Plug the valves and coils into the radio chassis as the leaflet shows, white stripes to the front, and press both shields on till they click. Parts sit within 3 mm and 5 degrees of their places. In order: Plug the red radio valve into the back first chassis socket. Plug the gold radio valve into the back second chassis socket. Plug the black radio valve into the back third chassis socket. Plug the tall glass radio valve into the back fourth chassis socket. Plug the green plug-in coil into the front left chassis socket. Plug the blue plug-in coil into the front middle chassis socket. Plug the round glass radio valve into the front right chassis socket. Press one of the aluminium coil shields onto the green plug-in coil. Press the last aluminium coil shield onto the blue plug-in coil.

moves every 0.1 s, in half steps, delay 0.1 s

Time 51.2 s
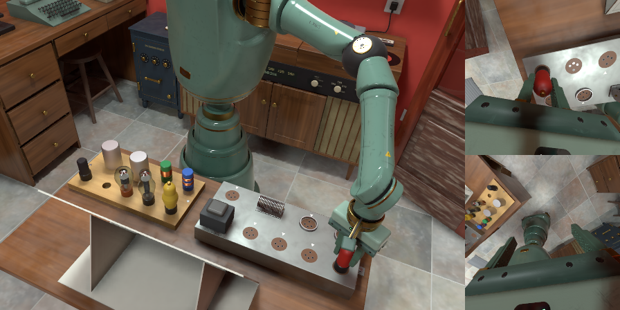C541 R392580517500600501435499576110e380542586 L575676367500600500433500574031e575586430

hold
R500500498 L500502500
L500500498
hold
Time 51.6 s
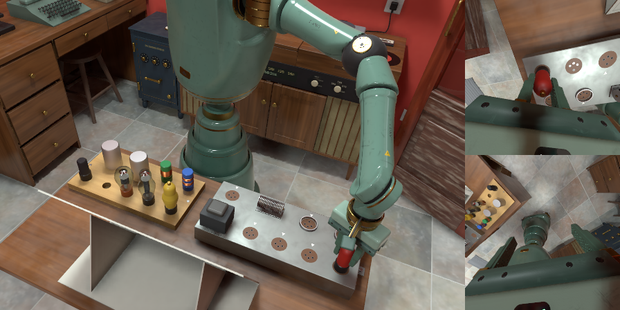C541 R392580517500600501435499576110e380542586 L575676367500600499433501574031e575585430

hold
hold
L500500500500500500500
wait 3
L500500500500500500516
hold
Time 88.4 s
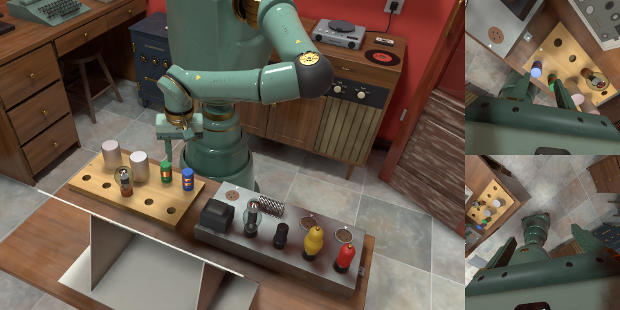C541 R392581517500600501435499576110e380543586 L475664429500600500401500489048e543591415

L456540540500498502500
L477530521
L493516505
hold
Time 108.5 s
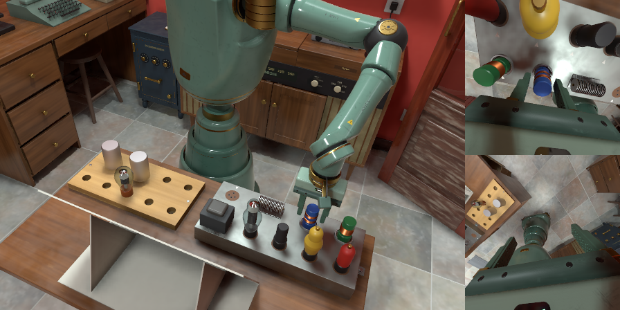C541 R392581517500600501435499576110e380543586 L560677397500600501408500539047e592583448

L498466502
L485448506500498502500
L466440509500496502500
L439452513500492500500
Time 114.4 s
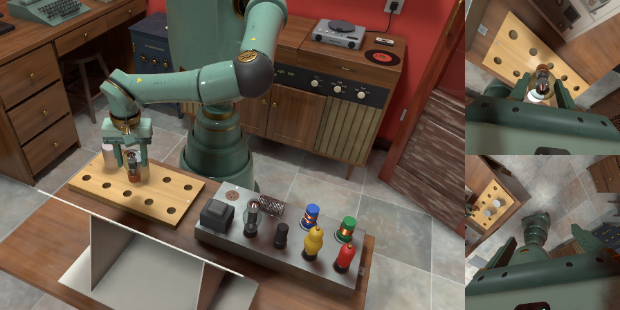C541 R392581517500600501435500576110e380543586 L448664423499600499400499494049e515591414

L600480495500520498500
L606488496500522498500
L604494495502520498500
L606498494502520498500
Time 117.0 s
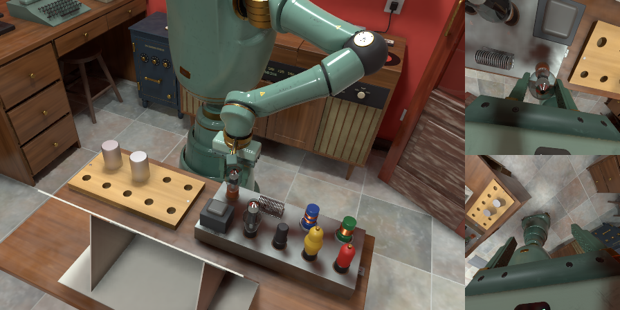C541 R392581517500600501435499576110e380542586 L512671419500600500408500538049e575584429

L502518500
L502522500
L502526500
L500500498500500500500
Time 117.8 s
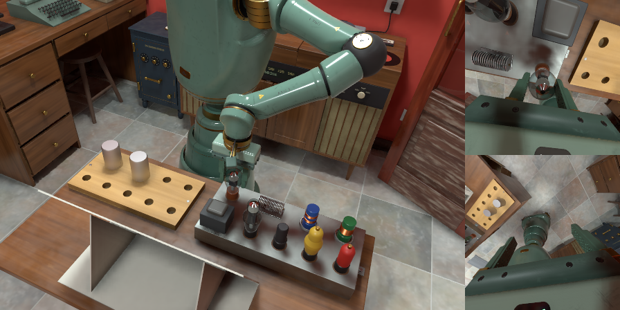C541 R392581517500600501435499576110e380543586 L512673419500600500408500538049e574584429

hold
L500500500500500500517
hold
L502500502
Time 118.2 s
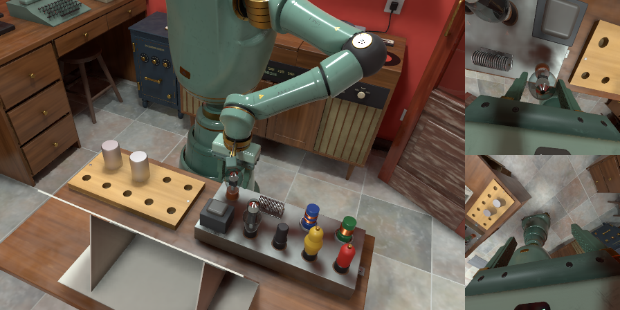C541 R392581517500600501435499576110e380542586 L512673419500600500408500538066e574584429

L502500502
hold
hold
L500484500
L498466502
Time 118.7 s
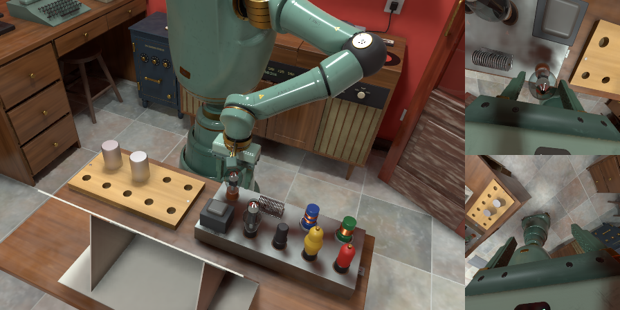C541 R392581517500600501435499576110e380542586 L512673419500600500408500538066e575584429

L491444505
L481432507
L459442514
L436464521502500498506
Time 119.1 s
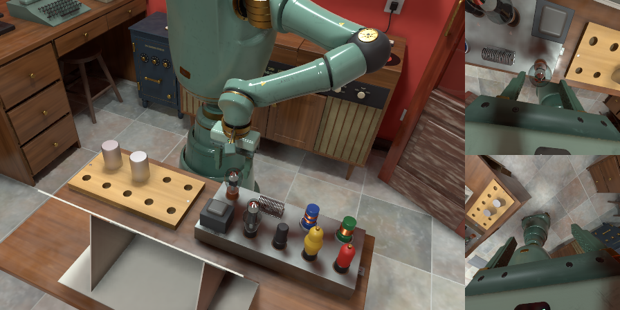C541 R392581517500600501435499576110e380542586 L510662420500600500408500538066e576582431

L415490528
L402506532500500500500
L398514535
L398514535e391524459
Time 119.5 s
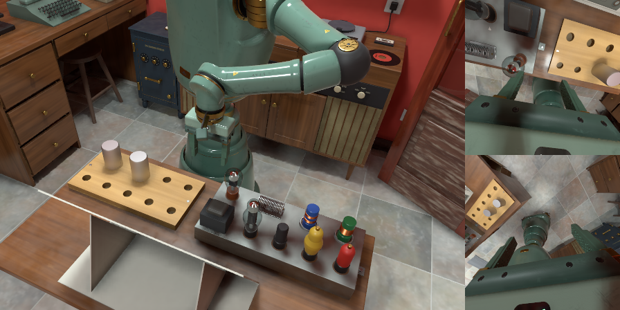C541 R392581517500600501435499576110e380542586 L490659426501600500408501538072e556588419

L398514535e390516467
L398516535
L400518536
L400518536
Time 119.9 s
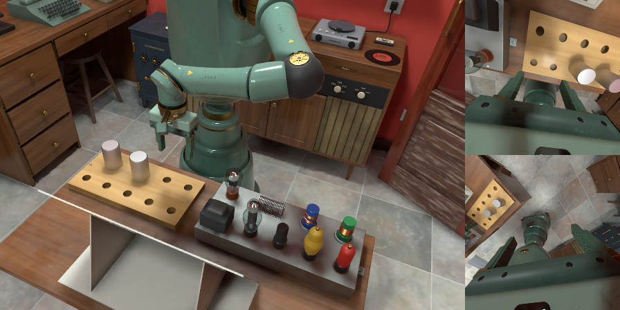C541 R392581517500600501435499576110e380542586 L467663434501600500408501538072e531592414

L404522532500502502500
L412526531
L442526522
L470524510
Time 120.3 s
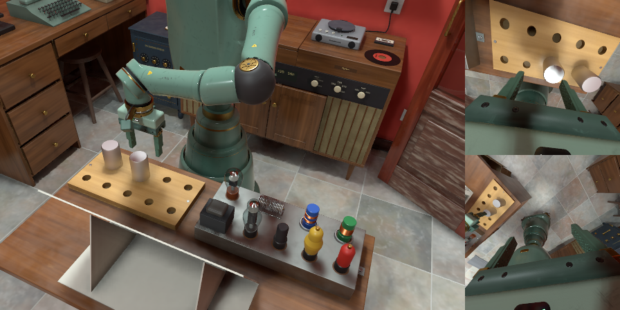C541 R392581517500600501435499576110e380542586 L448668441501600500408501539072e511597416

L490514502
hold
hold
hold
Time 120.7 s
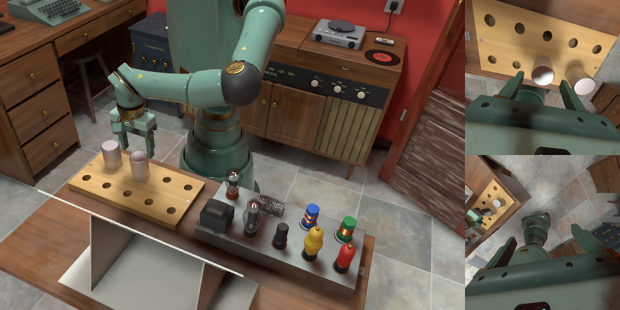C541 R392581517500600501435499576110e380542586 L445670441500600500408500539072e510598416

L500506500
L500516500
L500528500
L500540500
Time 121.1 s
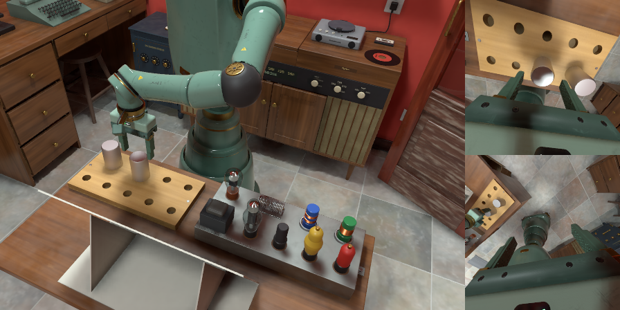C541 R392581517500600501435499576110e380543586 L445673441500600500408500539072e510600417

L500544500
L500542498
L500532500
L500520500
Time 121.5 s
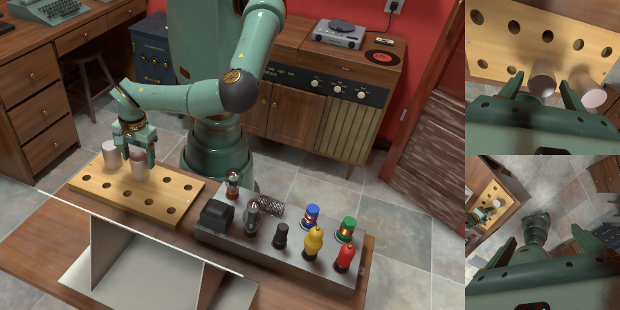C541 R392581517500600501435499576110e380543586 L445681441500600500408500539072e509604418

L500508500
L502502500
hold
L502500500500500500460
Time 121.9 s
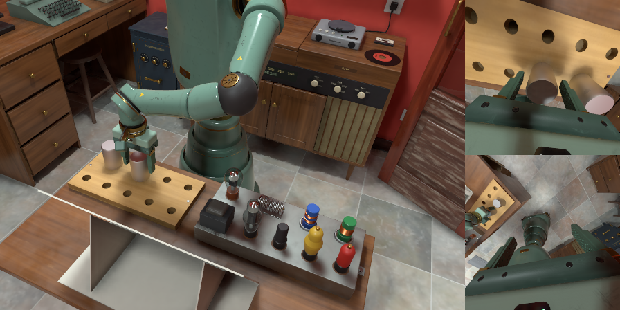C541 R392581517500600501435499576110e380543586 L445684441500600500408500539072e509606419

L500500500500500500460
L500498500500500500460
L500498500500500500490
L500500500500500500490
L500500500500500502490
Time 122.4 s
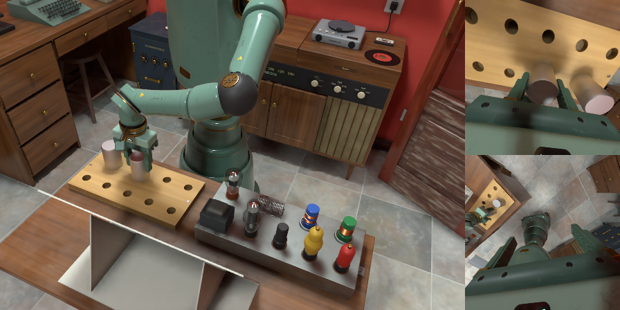C541 R392581517500600501435499576110e380543586 L445684441500600500408500539052e509606419

hold
hold
hold
hold
L502484500
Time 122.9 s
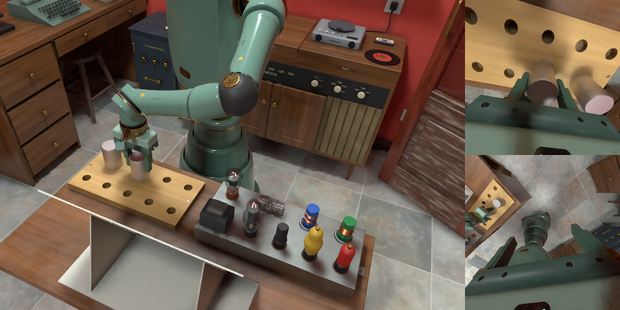C541 R392581517500600501435499576110e380543586 L445684441500600500408500539052e509606419

L504464501
L508438499
L513418496
L526410490500500498500
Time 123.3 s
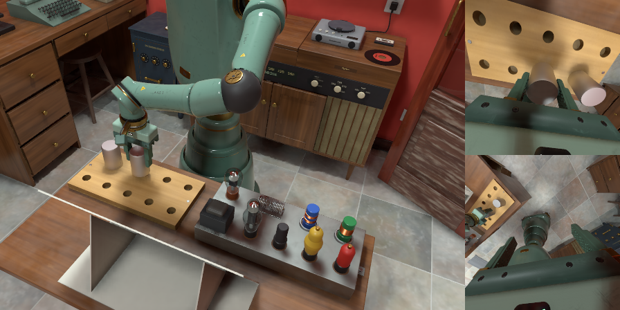C541 R392581517500600501435499576110e380543586 L446677441499600500408499539052e511602417

L539416486
L554428480
L566438476
L577450471
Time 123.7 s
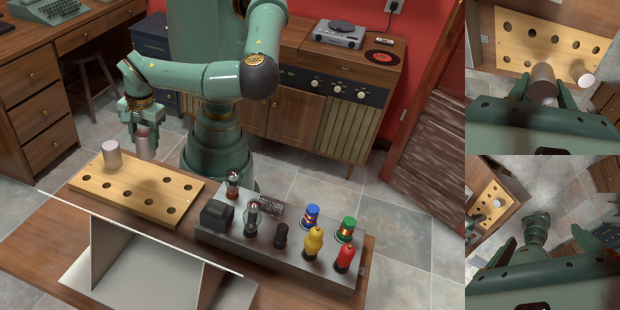C541 R392581517500600501435500576110e380543586 L453659438499600500408499539052e520591414

L586462466
L597474462
L603484461
L605492459
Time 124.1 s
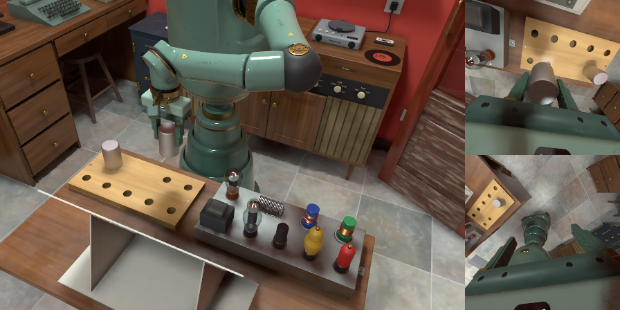C541 R392581517500600501435500576110e380543586 L472650431499600500408499539052e541586414

L607498459
L607502459
L607502459
L607502457
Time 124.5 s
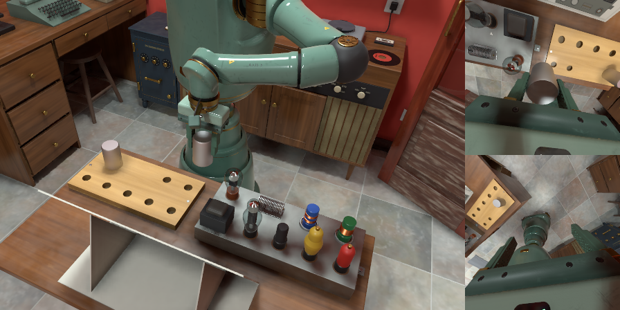C541 R392581517500600501435500576110e380543586 L497650421499600500408499539052e571583426

L607502459
L607502459
L605500459e559492563
L605500459e551498562
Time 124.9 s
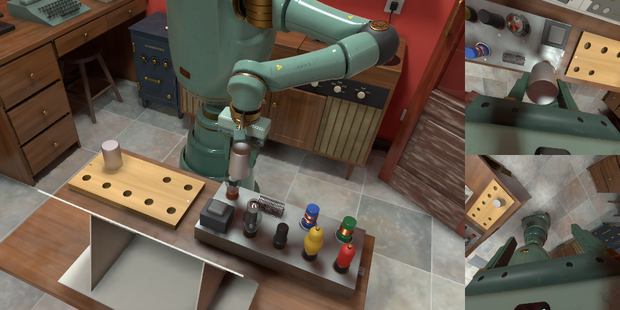C541 R392581517500600501435500576110e380543586 L517650413499600500408499539052e583580437

L607502459e542496557
L605502459e533498549
L605502461e528502545
L605502461e521504537
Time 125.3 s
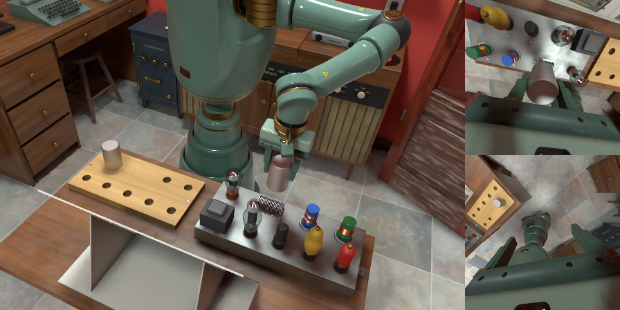C541 R392581517500600501435500576110e380543586 L543650403499600501408499539052e595579452

L603504459e514504526
L603508459e510508518
L603512461e505510509
L596520464e500514500
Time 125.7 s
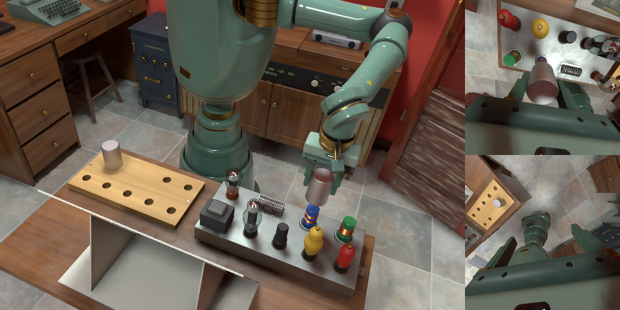C541 R392581517500600501435500576110e380542586 L566652395499600501408499539052e597581457

L582530466e497516495
L552544477e494520487
L524556489e494518489
L507552495498500498500e492512485
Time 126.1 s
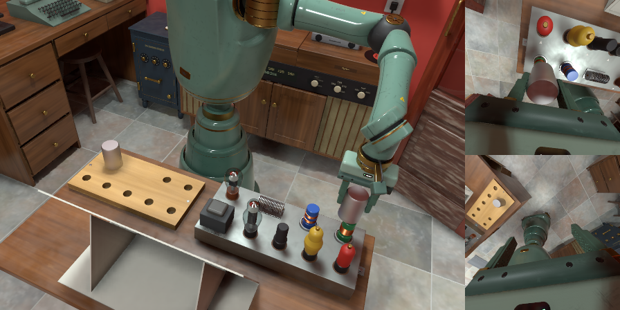C541 R392580517500600501435499576110e380542586 L581660389499600501408499539052e596585455

L500540498e494510489
L496518499
hold
L500498500
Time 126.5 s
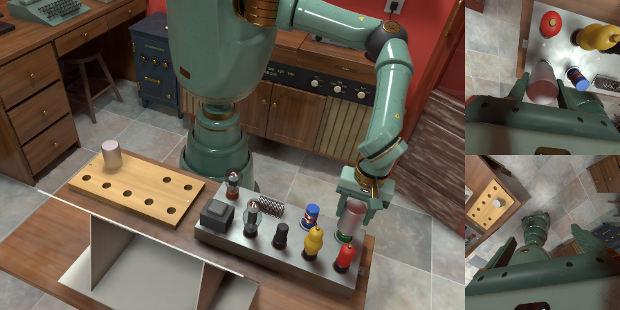C541 R392581517500600501435499576110e380543586 L581668389500600501408500539052e595586453

hold
hold
L498502500
L498506500
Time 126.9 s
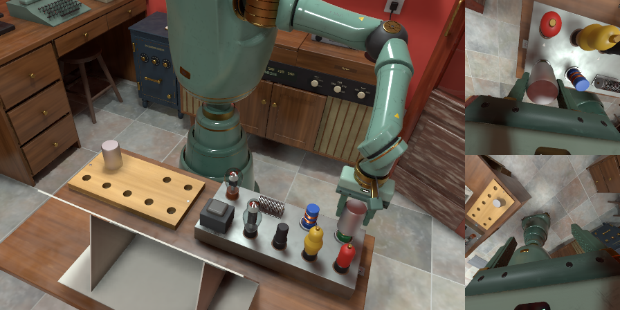C541 R392581517500600501435499576110e380543586 L581668389500600501408500539052e595586453

L500510500
L500510500
L500510500
L500510500
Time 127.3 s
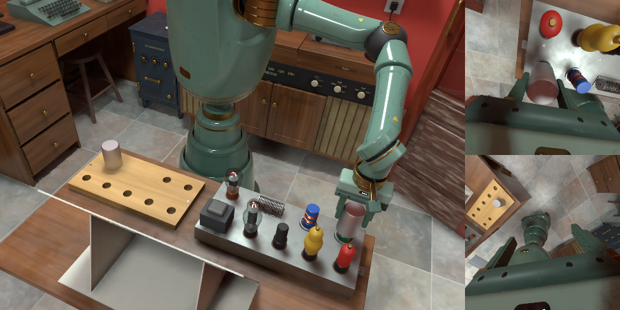C541 R392581517500600501435499576110e380543586 L581670389500600501408500539052e594587452

L500510500
L500510500
L500510502
L500510502
